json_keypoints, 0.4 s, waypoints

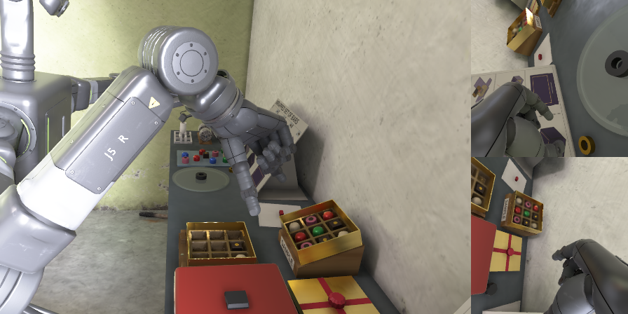R 499 -421 328, 44 -29 -85, 56 83 0, 72, tips 15 -12 123, 16 105 124, 6 44 75, -10 40 66, -21 39 60. L 572 382 95, 46 7 -88, -22 98 -3, 19, tips 15 -23 124, 15 -71 126, 6 -44 74, -10 -40 66, -22 -39 59. Base. Camera 362 -855 542, 18 92 -35, 98 -16 8
{"right": {"points": [446.6, -386.0, 430.2, 473.4, -458.9, 327.8, 524.6, -382.6, 328.1], "thumb": [15.1, -12.3, 123.0], "index": [15.6, 105.5, 123.8], "middle": [5.9, 43.9, 74.8], "ring": [-10.0, 39.9, 66.3], "little": [-21.0, 39.3, 60.1]}, "left": {"points": [516.6, 373.0, 200.5, 568.1, 400.6, 93.9, 576.5, 362.7, 95.2], "thumb": [15.0, -23.4, 124.2], "index": [15.2, -71.1, 125.8], "middle": [6.4, -43.5, 74.2], "ring": [-9.7, -40.1, 66.0], "little": [-21.6, -39.2, 59.0]}, "base": [0.0, 0.0, 0.000]}

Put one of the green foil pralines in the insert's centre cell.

{"right": {"points": [446.8, -385.6, 430.2, 473.6, -458.5, 327.8, 524.8, -382.2, 328.1], "thumb": [14.9, -12.0, 123.1], "index": [15.8, 105.6, 124.2], "middle": [5.8, 43.2, 75.0], "ring": [-10.0, 39.9, 66.1], "little": [-21.6, 39.4, 60.6]}, "left": {"points": [526.3, 463.2, 179.7, 576.9, 493.3, 73.4, 586.6, 455.5, 74.5], "thumb": [15.2, -23.2, 124.2], "index": [15.1, -70.9, 125.8], "middle": [6.0, -43.8, 73.6], "ring": [-9.7, -40.0, 65.8], "little": [-21.3, -39.1, 58.6]}, "base": [0.0, -0.1, 0.000]}
